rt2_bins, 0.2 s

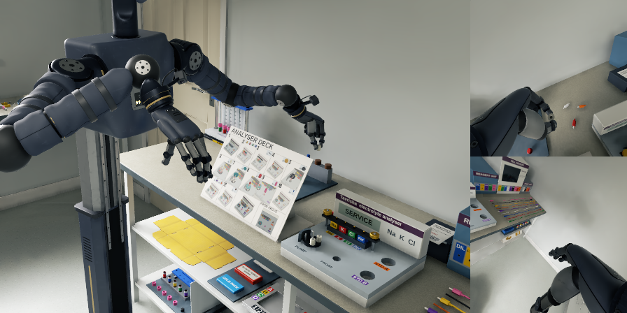R 487 -256 459, 0 0 -100, 100 0 0, 96, tips 15 -12 123, 21 106 124, 4 106 125, -13 107 122, -28 104 102. L 456 494 274, 29 -5 -96, -21 -98 -1, 2, tips 16 -36 124, 16 -61 126, 7 -45 62, -10 -42 56, -22 -42 51. Base. Camera 1116 -1002 894, -52 76 -39, 82 57 3

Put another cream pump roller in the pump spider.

0 128 128 128 128 128 128 0 128 128 128 128 128 128 128 128 128 128 128 128 128 128 128 147 92 146 128 129 140 254 128 128 128 128 128 128 128 128 128 128 128 128 128 128 128 128 128 128
